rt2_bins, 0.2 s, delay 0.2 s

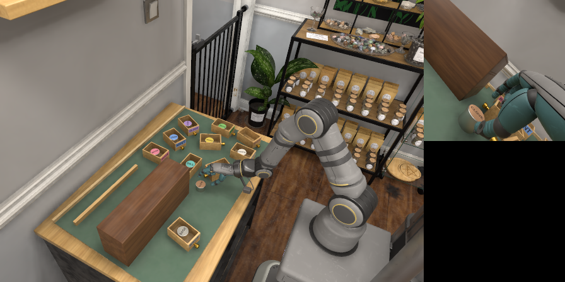R 516 -29 66, 51 19 -84, 81 21 54, 30, tips 13 10 104, 12 69 106, 5 37 62. Base. Camera 220 651 939, 29 -68 -68, -89 -45 7

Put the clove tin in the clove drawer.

0 131 129 129 121 153 115 153 128 128 128 128 128 128 128 128 128 128 128 128
